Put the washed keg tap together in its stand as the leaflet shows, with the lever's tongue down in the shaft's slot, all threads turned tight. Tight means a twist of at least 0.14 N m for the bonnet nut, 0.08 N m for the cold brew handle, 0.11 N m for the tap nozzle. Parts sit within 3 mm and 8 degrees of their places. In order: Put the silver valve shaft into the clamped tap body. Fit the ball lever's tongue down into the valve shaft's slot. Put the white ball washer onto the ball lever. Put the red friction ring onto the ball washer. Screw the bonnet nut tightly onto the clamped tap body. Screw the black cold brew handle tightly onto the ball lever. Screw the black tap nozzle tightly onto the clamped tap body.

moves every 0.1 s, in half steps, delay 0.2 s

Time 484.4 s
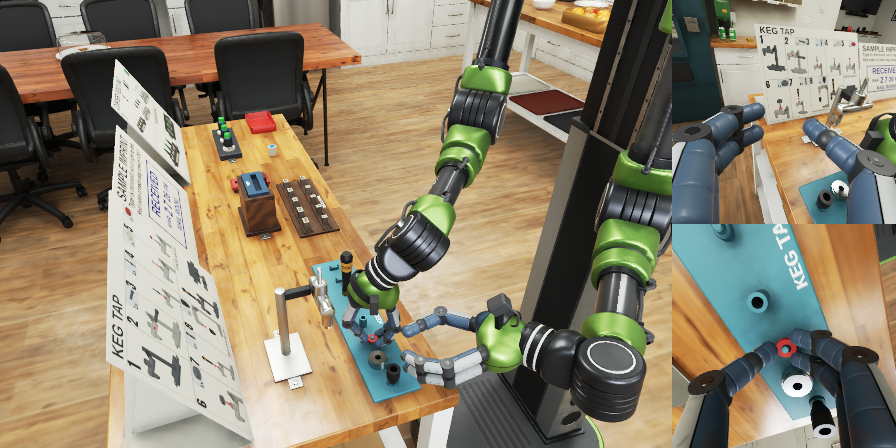C535 R513672412500600500600500496010t500486645i512514646m488512646e568595486 L523628368402517508508500600036t500527645i512474647m488474646e619608420

R503472504
R499448502i500494498
R496426500498498499500
R487402500
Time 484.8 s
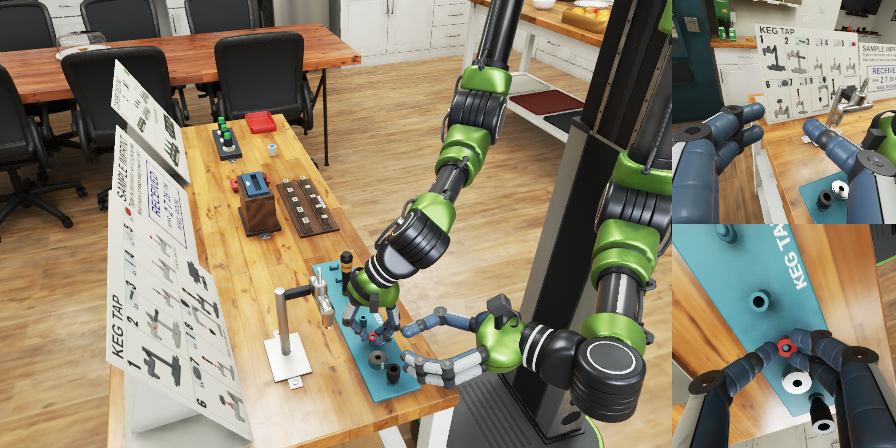C535 R513669412500600500600500496009t500486645i512513646m488512646e569595487 L523628368402517508508500600036t500527645i512474647m488474646e619608420

R479384498500496500500
R471372498500496500500
R470368497500494500500
R468366496500494500500
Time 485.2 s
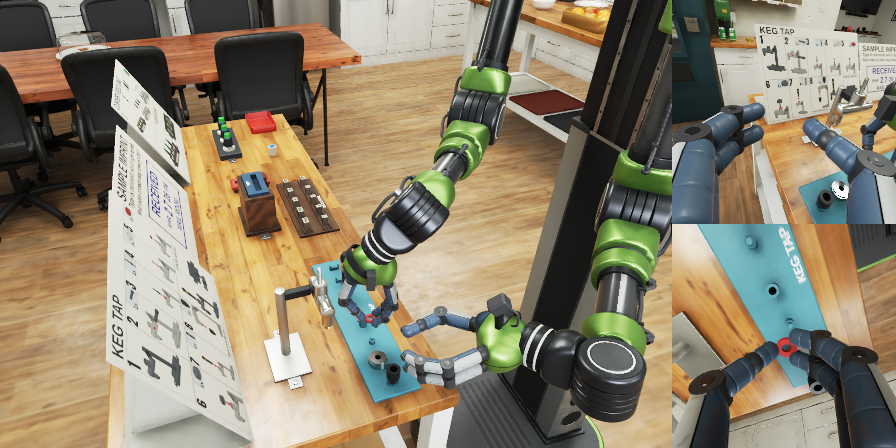C535 R510653412500600500600500498009t500486645i512513646m488512646e568595488 L523628368402517508508500600036t500527645i512474647m488474646e619608420

R468366496
R468372496500496500500
R466380495500496500500
R460406494500494500500
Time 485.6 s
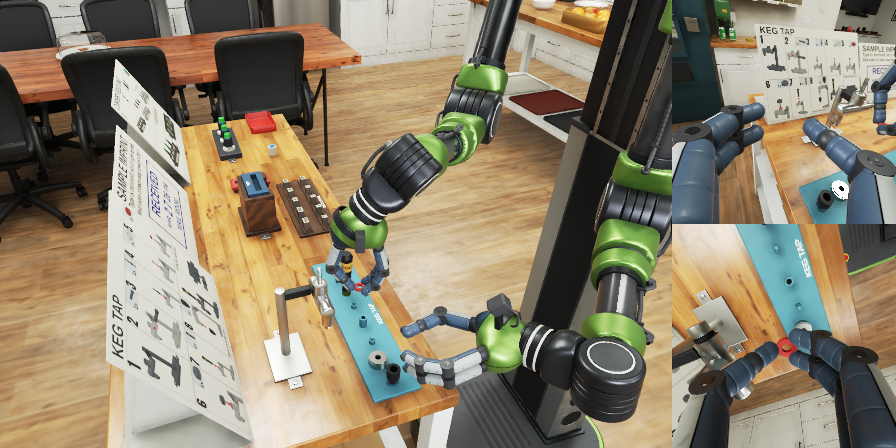C535 R505633411500600500600500500009t500486645i512513646m488512646e565593485 L523628368402517508508500600036t500527645i512474647m488474646e619608420

R452432492
R446464491500494500500
R441490491
R446504491500496500500
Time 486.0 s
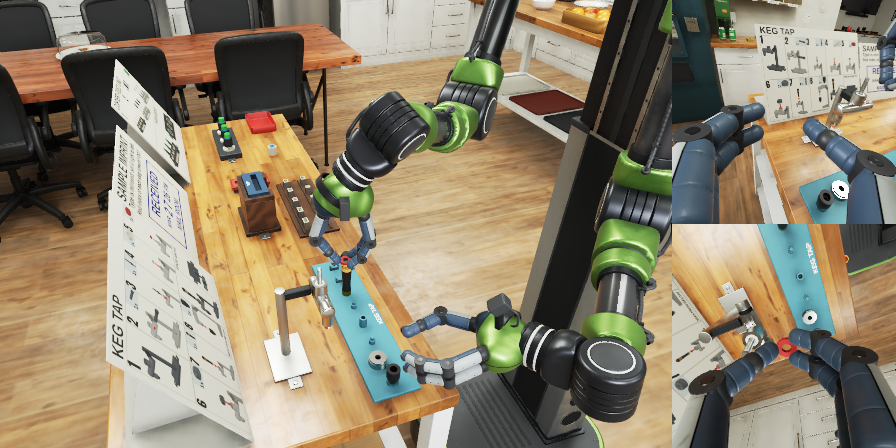C535 R498621409500600500600500503009t500486645i512513646m488512646e560588481 L523628368402517508508500600036t500527645i512474647m488474646e619608421

R455508494
R472506496
hold
hold
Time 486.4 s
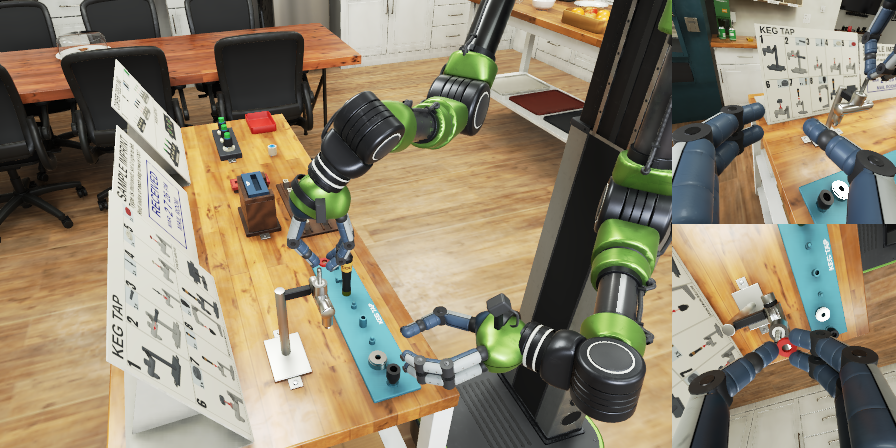C535 R490622408501600500600499505009t500486645i512513646m488512646e555585478 L523628368402517508508500600036t500527645i512474647m488474646e619608421

R501500503
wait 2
R502500501
R501500498500498500500
R501502498
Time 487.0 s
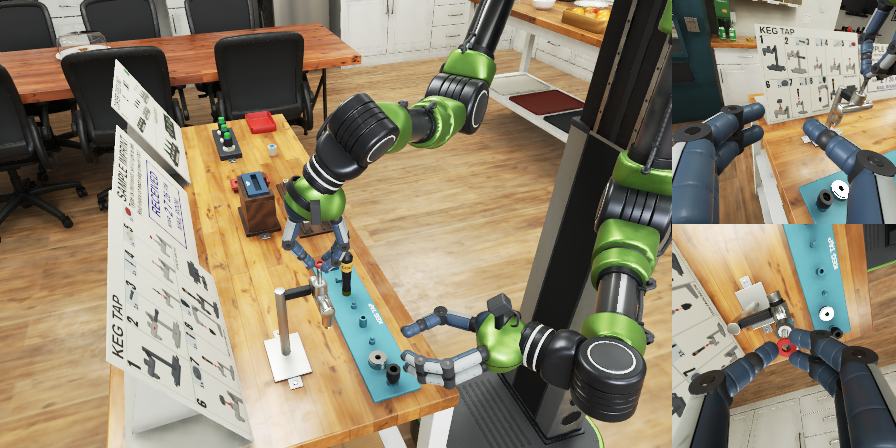C535 R489622408500600500600500505009t500486645i512513646m488512646e555584478 L523628368402517508508500600036t500527645i512474647m488474646e619608421

R501504498
R502506501
R502506501
R501506503
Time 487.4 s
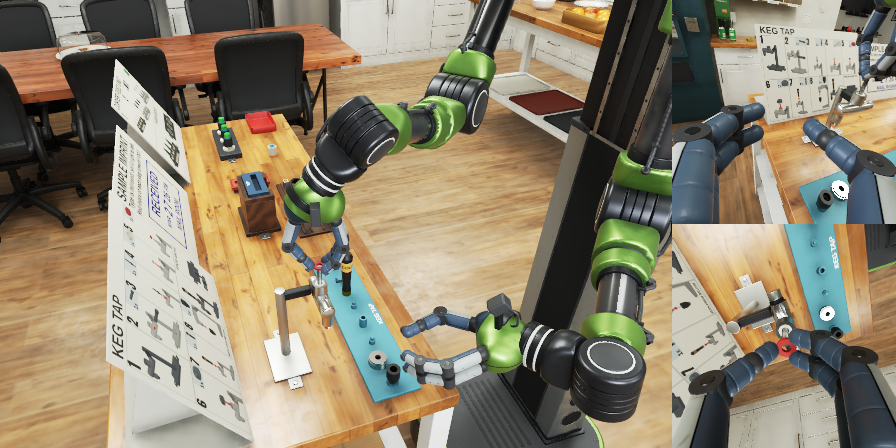C535 R489623407501600500600499506009t500486645i512513646m488512646e555584478 L523628368402517508508500600036t500527645i512474647m488474646e619608421

hold
R503504504
hold
R503504504
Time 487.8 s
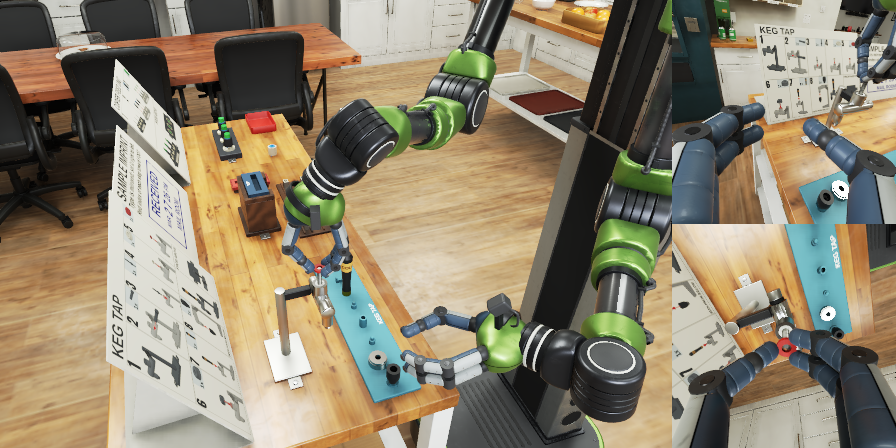C535 R489624407501600500600499506009t500486645i512513646m488512646e555584478 L523628368402517508508500600036t500527645i512474647m488474646e619608421

hold
R501504503t500503499m500497499
R501506503m500497499
R501510503
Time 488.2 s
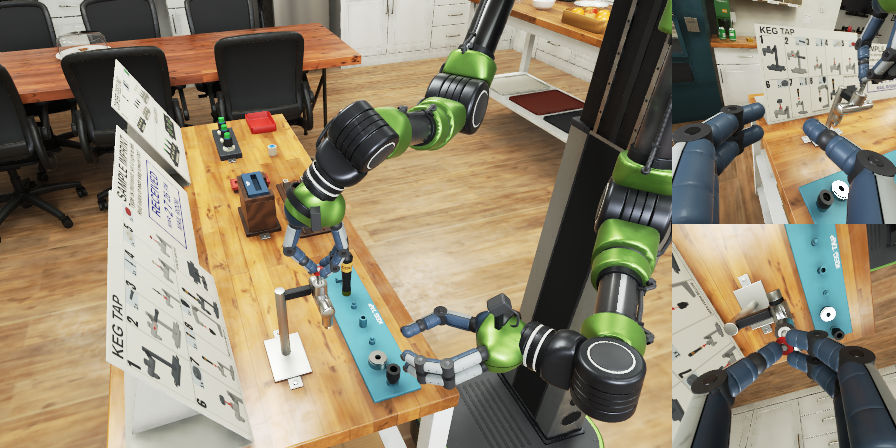C535 R489624407500600500600500506003t500490644i512510645m488510646e555584478 L523628368402517508508500600036t500527645i512474647m488474646e619608421

R501498503
hold
hold
Ri500497499
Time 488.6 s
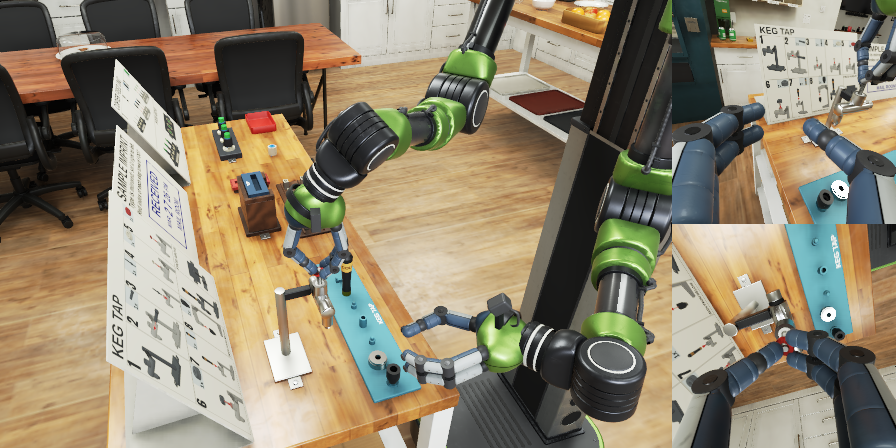C535 R489624407501600500600499506002t500490643i512510645m488509646e555584478 L523628368402517508508500600036t500527645i512474647m488474646e619608420

hold
Rt500503499
hold
hold
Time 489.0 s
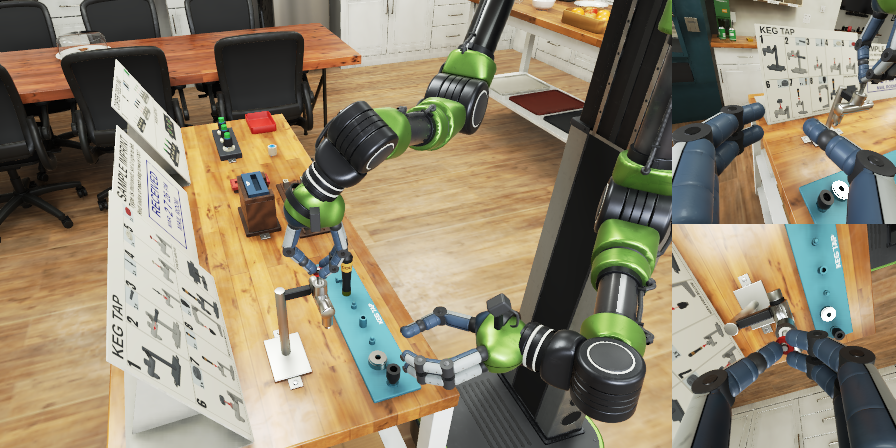C535 R489624407501600500600499506002t500490644i512510645m488509646e555584478 L523628368402517508508500600036t500527645i512474647m488474646e619608421

Ri500497499
Rm500498499
R503492504
R503484504499500502500
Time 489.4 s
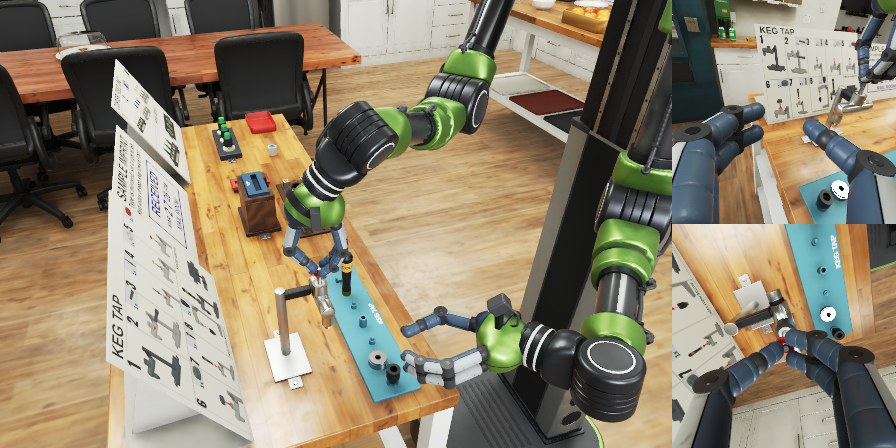C535 R489624407501600500600499506001t500491643i512509645m488508645e555584478 L523628368402517508508500600036t500527645i512474647m488474646e619608421

R503482504
Ri500498500
hold
hold
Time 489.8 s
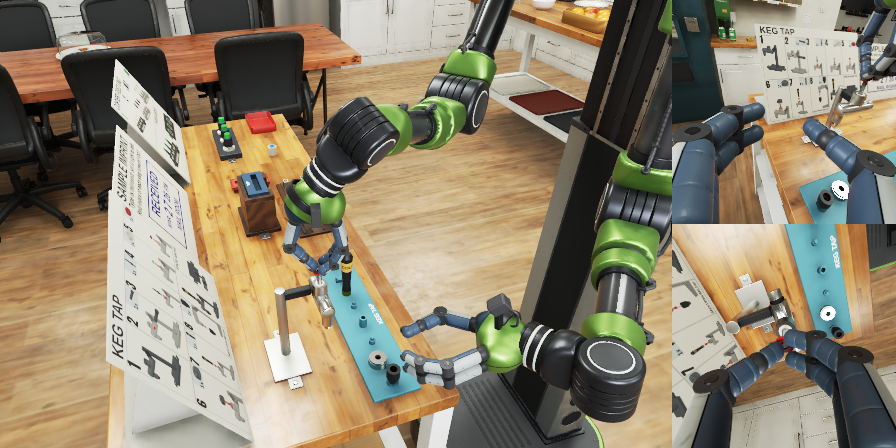C535 R489622407500600500600500506000t500492643i512508645m488508645e555584478 L523628368402517508508500600036t500527645i512474647m488474646e619608421

R501496503
hold
hold
hold
Ri500499500
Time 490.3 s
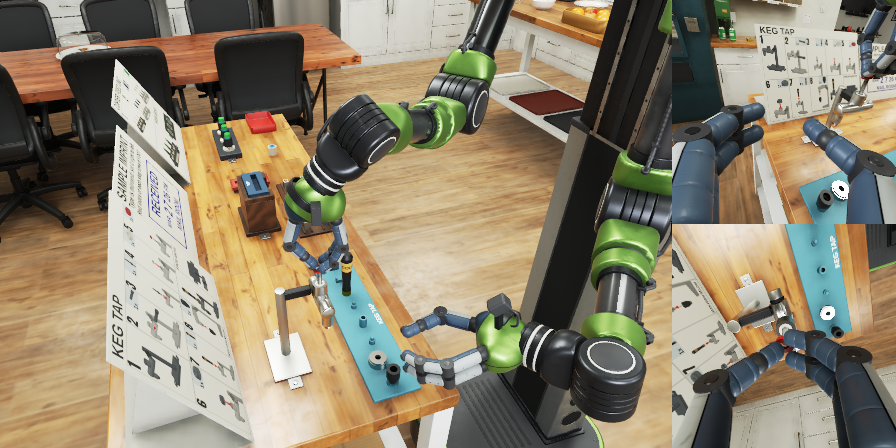C535 R489622407500600500600500506000t500492643i512508645m488508645e555584478 L523628368402517508508500600036t500527645i512474647m488474646e619608421

R503498504
Rt500501500
R503498506
R503500506m500499500
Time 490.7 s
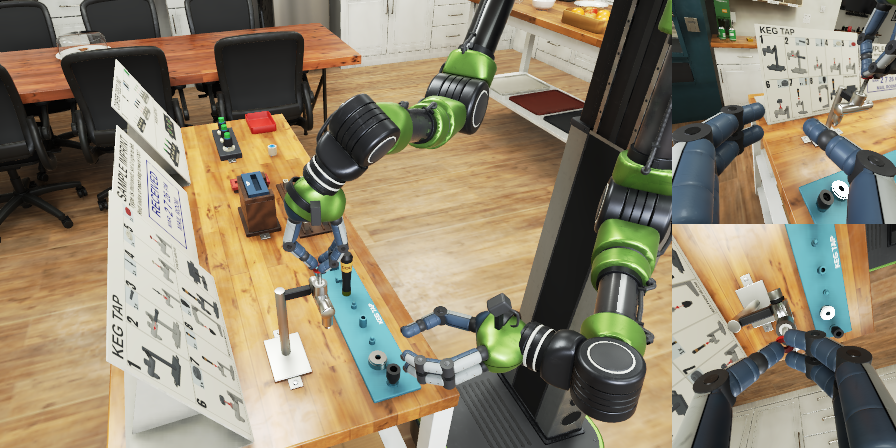C535 R489622407500600500600500506000t500492643i512509646m488508645e555584478 L523628368402517508508500600036t500527645i512474647m488474646e619608421

hold
Rt500501500
R501500503i500500499
R501502503t500499500i500501500m500501500
